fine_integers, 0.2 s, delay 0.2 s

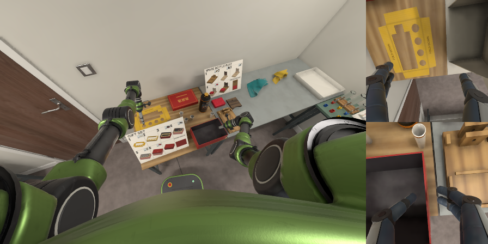R 517 -412 876, 33 8 -94, 23 -97 -1, 40, tips 0 -29 146, 12 28 146, -12 28 146. L 642 227 1009, 0 0 -100, -100 0 0, 126, tips 0 75 145, 12 -74 147, -12 -74 147. Base. Camera 100 -10 1822, 47 -6 -88, -13 -99 0
51693,-41222,87600,-30312,-3510,-5249,3956,0,-2889,14580,1152,2777,14649,-1152,2777,14649,64231,22718,100874,22204,-22203,-40,12610,0,7519,14542,1151,-7410,14652,-1151,-7410,14652,0,0,0

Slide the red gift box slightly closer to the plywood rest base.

51717,-41185,86883,-30328,-3503,-5262,3501,0,-2389,14580,1152,2377,14649,-1151,2377,14648,64201,22726,100873,22208,-22206,-19,12610,0,7519,14542,1151,-7410,14652,-1152,-7410,14652,0,0,0
